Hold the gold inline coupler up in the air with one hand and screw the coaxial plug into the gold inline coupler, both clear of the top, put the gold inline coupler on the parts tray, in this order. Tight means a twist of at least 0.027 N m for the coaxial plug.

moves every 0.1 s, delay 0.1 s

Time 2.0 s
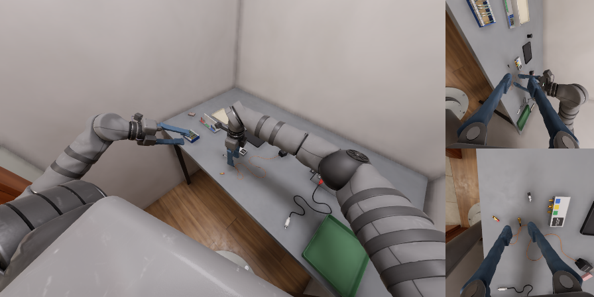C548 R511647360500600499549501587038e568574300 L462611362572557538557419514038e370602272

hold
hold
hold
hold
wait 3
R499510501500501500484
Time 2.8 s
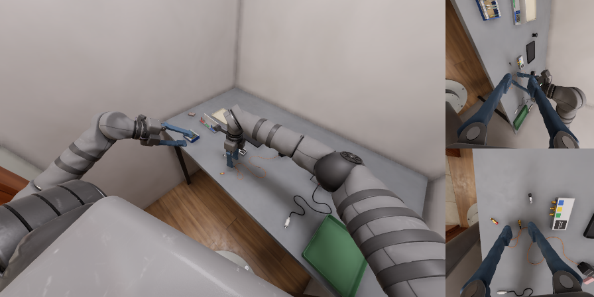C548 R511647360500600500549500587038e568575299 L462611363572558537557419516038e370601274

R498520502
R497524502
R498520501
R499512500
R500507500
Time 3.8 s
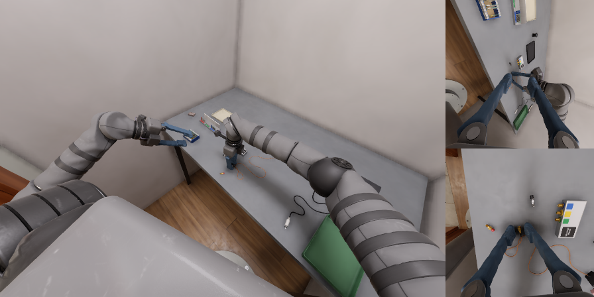C548 R510656360500600500550500587022e566580298 L462611362572558537557419516038e370601274

R503504499500500500485
hold
hold
hold
hold
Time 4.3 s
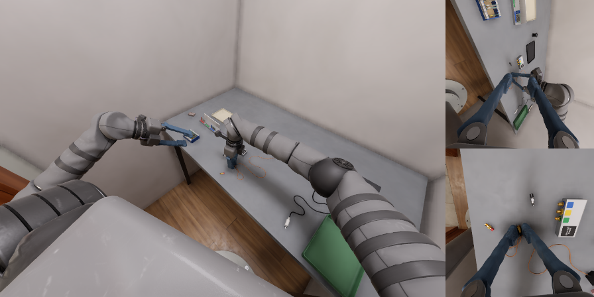C548 R511656360500600500550500587007e566580298 L462611363572558537557419516038e370601274

hold
hold
R500502500499500500497
R500502500500500500505
hold
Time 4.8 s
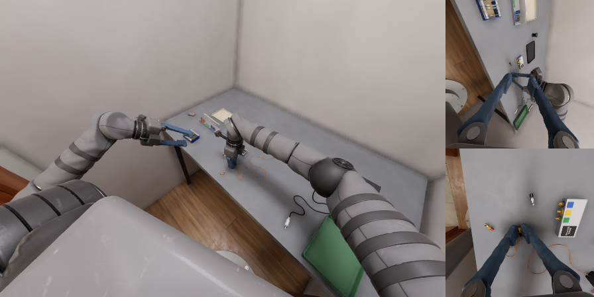C548 R511656360500600500550500587007e566580298 L462611363572558537557419516038e370601274

R500502500500500500500
hold
hold
hold
hold
R501497500 L507505498493496501500
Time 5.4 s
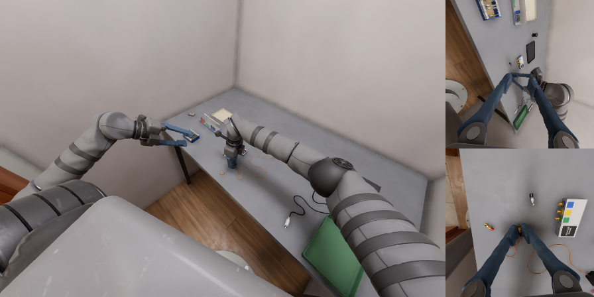C548 R511656360500600500550500587007e566580298 L462611362572558537557419517038e370601274

R501491500 L515510496485492502500
R503482501502498501500 L525517494477487504500
R504477502505496501500 L531521492471483505500
R507476504509493502500 L532523491470481507500e507476558
R508477505511491503500e533499494 L529523490472480508500e513478559
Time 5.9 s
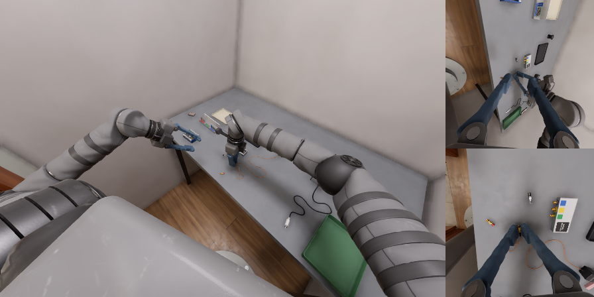C548 R513648361498600507545494589007e572577299 L474619359561575527553437556038e370594290

R509479505513489504500 L526522490475479510500e521488556
R510480505514488504500 L524522490476478511500e531503552
R512480506516486504500 L525522490477477512500e542514550
R515479507519483504500 L528524488477474514500e553520551
R519478508522480504500 L531526487478471517500e562517554
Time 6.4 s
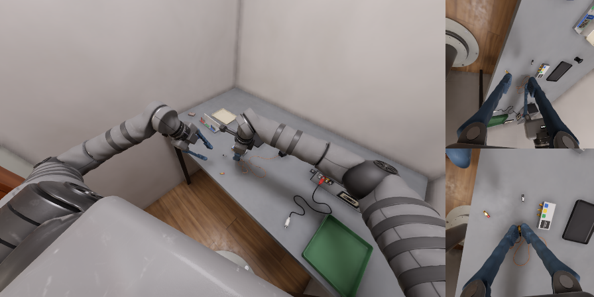C548 R518639364489595530526474593007e589578294 L486630355539591514534472590038e384595313

R522476509525477504500 L533529485479468520500e567507556
R525476510527474504500 L531531485482467523500e568495555
R526477510527473503500 L527531487486468523500e564486549
R525480509526474502500 L523530489490472521500e557483540
R521484507523479501500 L517526493494481515500e541486527
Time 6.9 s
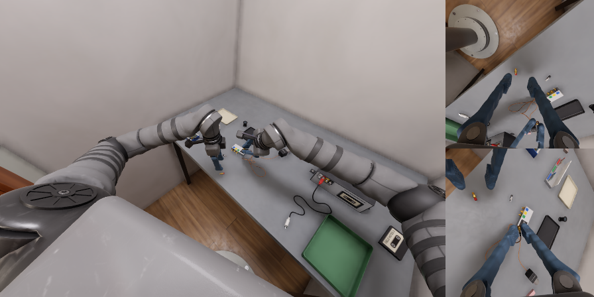C548 R528630368468577555494440580007e611583279 L498643350504600501493499600038e412594335

R517488506518484501500 L512521496497490508500e524491515
R510493503511490501500 L507513498e510494507
R505496502 Le502495503
R502500501502498500500
hold
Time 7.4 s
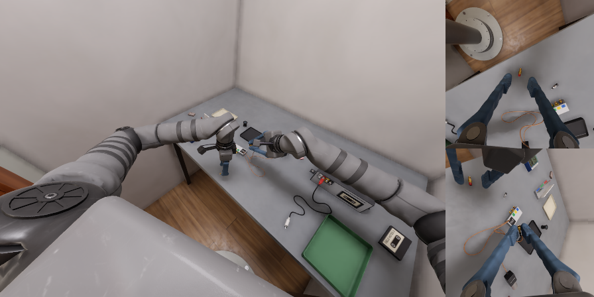C548 R532627369460569561486430570007e618586272 L501647349500600500487500599038e418591340

R500501500
R500500500
hold
hold
hold
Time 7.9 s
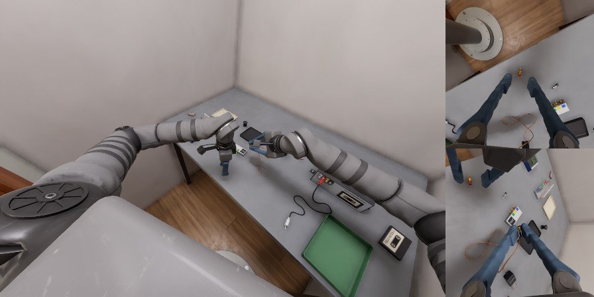C548 R532627369461569561485430570007e618586272 L501647349500600500488500599038e418591339

hold
hold
hold
hold
hold
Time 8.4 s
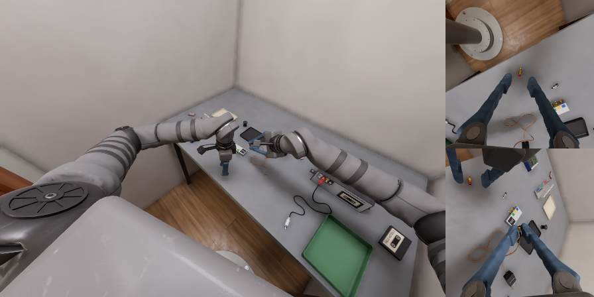C548 R532627369461569561485430570007e618586272 L501647349500600500488500599038e418591339

hold
hold
hold
hold
hold
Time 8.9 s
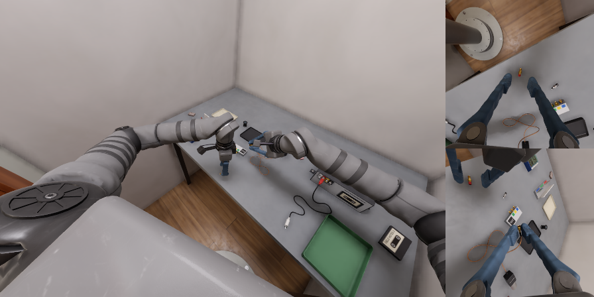C548 R532627369461569561485430570007e618586272 L501647349500600500488500599038e418591339

hold
hold
hold
hold
L501511500500500500484
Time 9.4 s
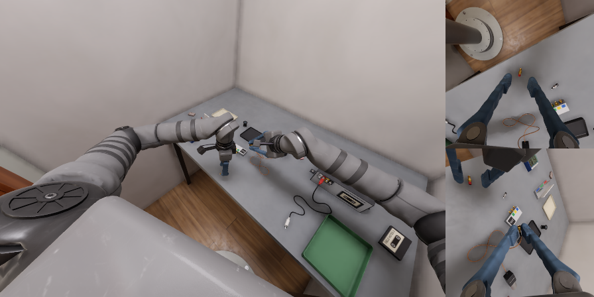C548 R532627369461569561485430570007e618586272 L501647349500600500488500599038e418591339

L501520499
L500524499
L500520500
L500515500
L500510500
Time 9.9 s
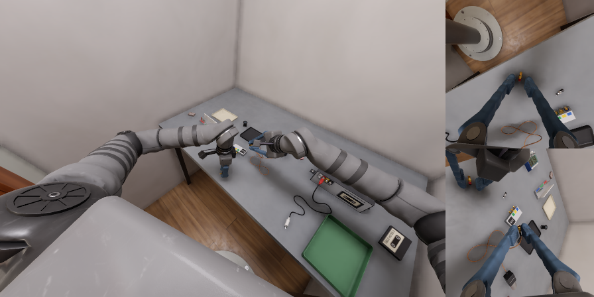C548 R532627369461569561485430570007e618586272 L501655349500600500487500599022e418595337

L500506500
L500505500500500500490
L500505500500500500490
L500504499500500500488
hold
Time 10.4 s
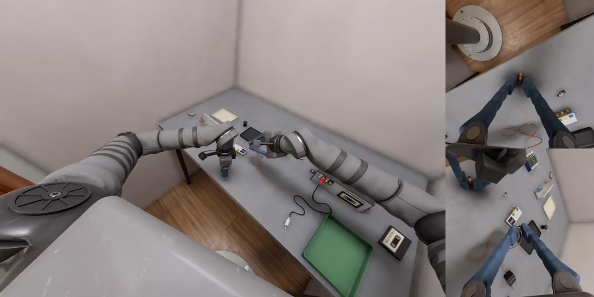C548 R532627369461569561485430570007e618586272 L501656349500600500487500599007e418595337

hold
hold
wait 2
R503498501503497500500 L501494500499501500500
R506497502506494501500 L502484500498504498500
R509495503509491501500 L506472501495513494500
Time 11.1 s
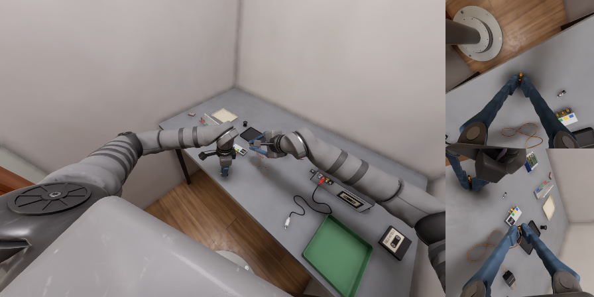C548 R533627370459567562483428567007e619586270 L501654349500600499489501599006e418595338

R510494503510490501500 L508466502491525488500
R510494503511490501500 L511465504489534483500
R510495503510491501500 L512467504489539479500
R509496502509492501500 L513469504491541475500
R508496502508493501500 L514472505493541473500
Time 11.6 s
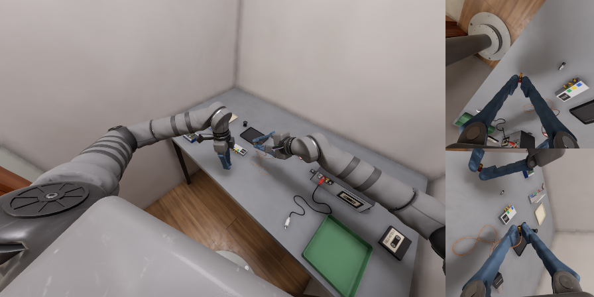C548 R537624371449557564476419553007e623587264 L506640350520596480538511592006e413589339

R506496502508493501500 L515475506495541471500
R506497502508494501500 L516477507498540469500
R505497502507494501500 L516478508500538467500
R505498501506495501500 L516480507502537465500
R504498501506495501500 L517481508505536463500
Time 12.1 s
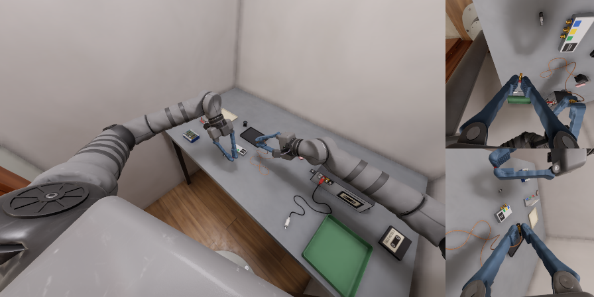C548 R540623372442549565473413541007e626588261 L512630353543580458583483553006e413588338

R504498501506496501500 L518483508507534462500
R503498500506496501500 L519485509509532460500
R502499500505496501500 L520486509510530459500
R501499500505496501500 L521488510513528458500
R500499500505496501500 L523490510514525457500
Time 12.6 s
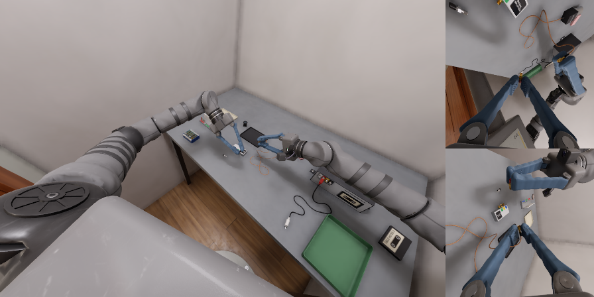C548 R541622372437543565471410532007e626589259 L521623357559555442572431507006e420592340

R499500499504497501500 L524494510515522458500
R498501499503498501500 L524497510514518461500
R496501498 L523501509511512471500
R495502498 L520503508508507482500
R495501498 L514504505504503491500
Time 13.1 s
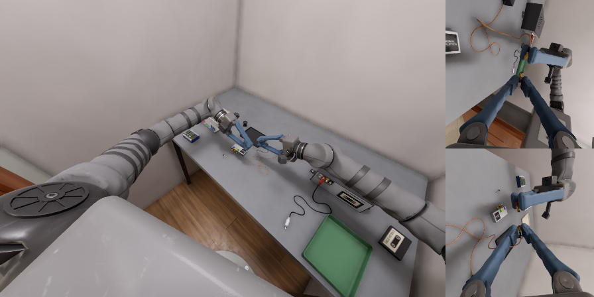C548 R540623371435540565472408528007e626590258 L531622361567534434525406477006e433595341

L508503503
hold
hold
hold
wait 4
R498501499492499492500
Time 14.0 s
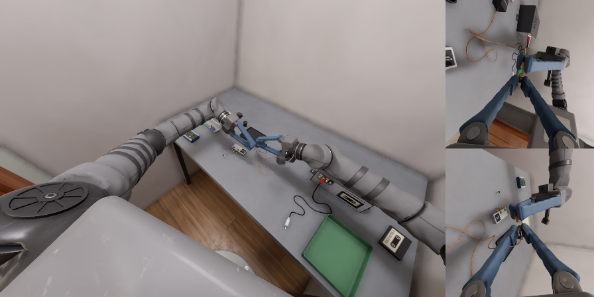C548 R539623371435540565472408528007e626591258 L532623362567533434524406476006e435596341

R498501498485498484500
R498501498480498477500
R499501498478498475500
R500501498477498475500
R500500497478498476500
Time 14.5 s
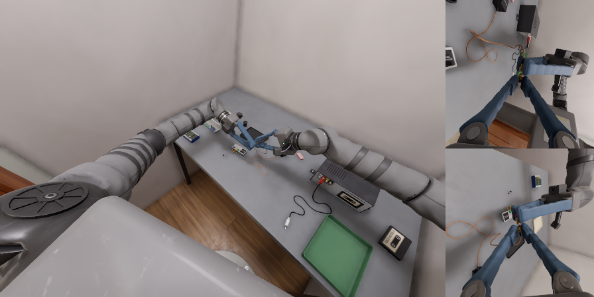C548 R538623370447568551449427545007e622571273 L533623362567533434524406476006e435596341

R499499496485499483500
R498499496
R498500497
R498500497
R498500498
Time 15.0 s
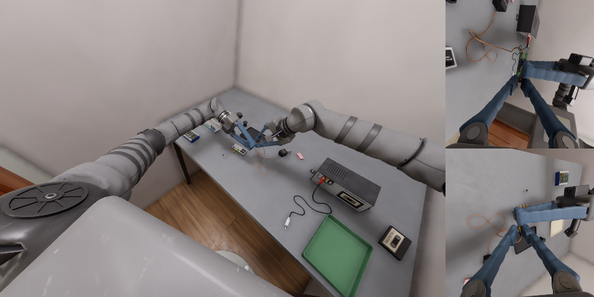C548 R537623369461584538437446555007e616561281 L533623362567533434524406476006e435596341

R498500498
R498500498
R498500497
R498500498499499500500
R498500498
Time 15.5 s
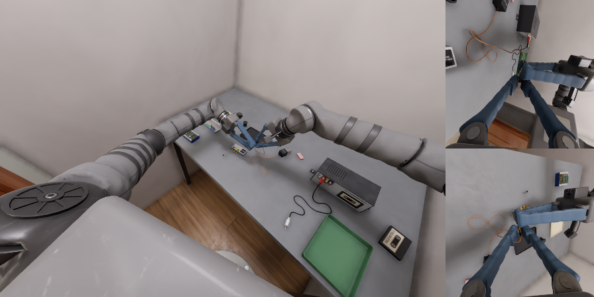C548 R537623368461584538437446555007e617561281 L532623362567533434524406476006e435596341

hold
hold
hold
hold
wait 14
R498500499500500499500 L500500501505500505500
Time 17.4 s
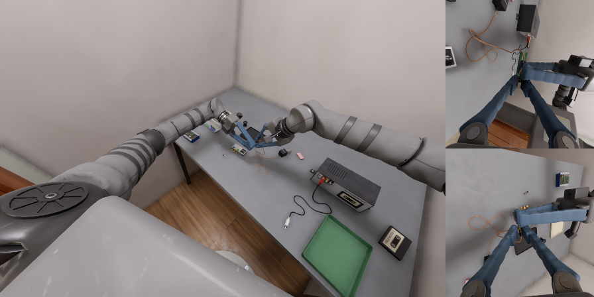C548 R537623368461584537436446555007e616561281 L532623362567533434524406477006e435596341

R498500499499500499500 L500500501509500510500
R498500499498499498500 L500500501515500516500
R498500499497499497500 L500500502519500521500e497479510
R499500499496499496500 L501500502522501524500
R499499499496500496500 L500500502522501524500
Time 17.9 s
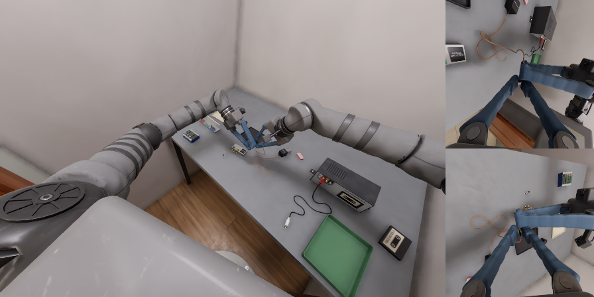C548 R537623368464587535434450557007e615559282 L532623362555562444545422457006e433588345

R499500500497500497500 L500500502520500522500
R500500501497500498500 L500501502517500519500
R501500502498499498500 L500500501512500513500
R501500503 L500500501508500508500
L500500501504500504500
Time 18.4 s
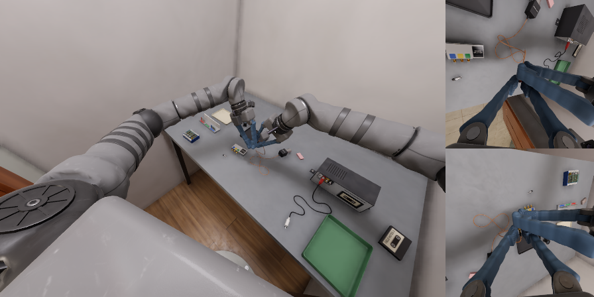C548 R537623368468589531432455558007e612556285 L532623362535585461562448442006e436579349

L500500500
hold
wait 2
R501500501500500500511
hold
hold
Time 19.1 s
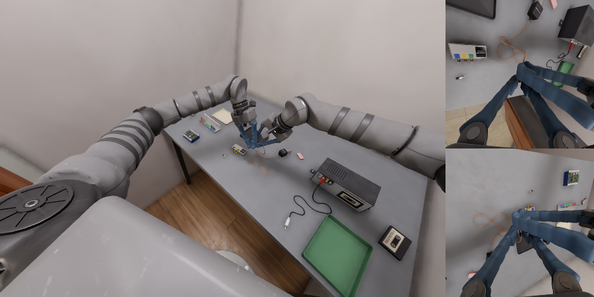C548 R537623369468589531432455558007e612556285 L532623362534586463563450441006e436578349

hold
R501501500499501500500 L500500500500501499500
R501500500495501503500 L500500501502505497500
R502500501491501507500 L500501504504511493500
R504499503488503512500 L501503507508520486500
